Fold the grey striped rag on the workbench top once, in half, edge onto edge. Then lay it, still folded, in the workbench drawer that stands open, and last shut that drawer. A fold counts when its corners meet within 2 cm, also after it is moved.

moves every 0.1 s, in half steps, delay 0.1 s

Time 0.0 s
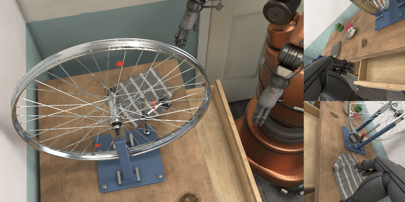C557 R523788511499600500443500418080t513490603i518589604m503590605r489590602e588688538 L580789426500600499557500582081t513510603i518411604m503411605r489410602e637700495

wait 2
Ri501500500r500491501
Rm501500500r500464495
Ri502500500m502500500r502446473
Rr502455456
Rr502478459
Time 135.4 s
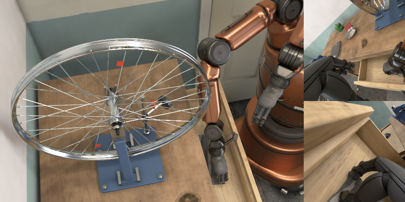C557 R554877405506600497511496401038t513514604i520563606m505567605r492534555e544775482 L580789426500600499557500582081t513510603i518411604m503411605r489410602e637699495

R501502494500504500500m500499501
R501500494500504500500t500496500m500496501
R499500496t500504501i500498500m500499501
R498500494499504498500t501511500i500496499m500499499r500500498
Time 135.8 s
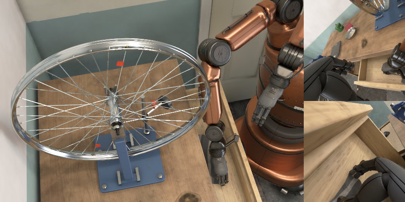C557 R554877404506600497508497400046t512507604i520566605m505568605r492534555e545776482 L580789426500600499557500582081t513510603i518411604m503411605r489410602e637699495

R499500493t501516499i500494499m500498499
R501502494502504499500t501514499i500494499m500497499r500500497
R501500494m500497500
R499500496500502500500t500503500m500497500r500500498
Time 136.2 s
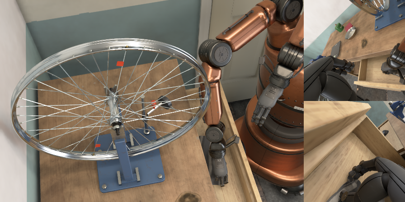C557 R554877403507600497506497400030t513520603i520560604m505566604r492534553e545776481 L580789426500600499557500582081t513510603i518411604m503411605r489410602e637699495

Rt500500501r500500498
Rt499498501i500499501r500500498
Rr500501499
Rm500500501
Ri500499500m500499501r500500501
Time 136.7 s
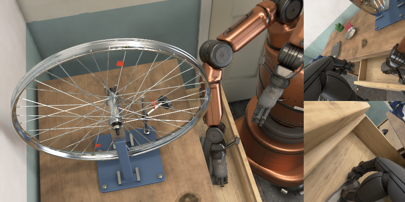C557 R554877402507600497505497400025t513523604i520557605m505563605r492535551e546776480 L580789426500600499557500582081t513510603i518411604m503411605r489410602e637699495

Ri500499500r500500502
R500498500
R500488500t499495500i500503500m500502500r500500502
R500474497t500490500i500509500m500505500r500499502
R501466502500498500500t500487500i500513500m500508500r500499503
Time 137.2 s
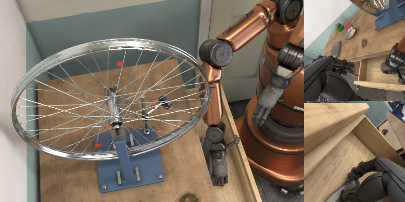C557 R554875402507600497505497400028t513520604i520558605m505563605r492534553e545775480 L580789426500600499557500582081t513510603i518411604m503411605r489410602e637699495

R503464510501494502500i500511500
R501464517504490502500
R500468523505490504500
R499482516504494502500
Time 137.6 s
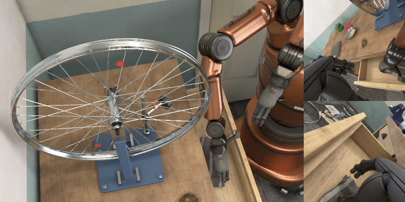C557 R554867406505600500511499401049t513509604i520570605m505570605r492533555e544764481 L580789426500600499557500582081t513510603i518411604m503411605r489410602e637699495

hold
hold
hold
R498490524504502499500t500506500i500495500m500495500
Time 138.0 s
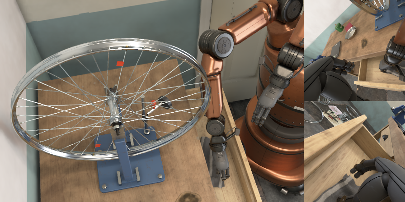C557 R554866406506600501512500401049t513508604i520571605m505570605r492533555e545763480 L580789426500600499557500582081t513510603i518411604m503411605r489410602e637699495

R495482552509504498500
R492476577514506499500i500495500m500495500
R491470590518508497500t500503500i500499500m500499500
R491468596518508497500t501513498i500494499m500494498r500501498
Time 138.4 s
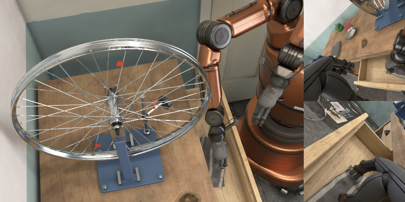C557 R552861422507599510507509401039t513514604i520566605m505565605r492533555e542752486 L580789426500600499557500582081t513510603i518411604m503411605r489410602e637699495

R491470593518508497500t500504500i500497500m500497500r500501500
R493474576516506498500t501512498i499493499m500493498r500500498
R496482554512504499500t499494501i500501500m500501501r500500501
R498490527t499494501
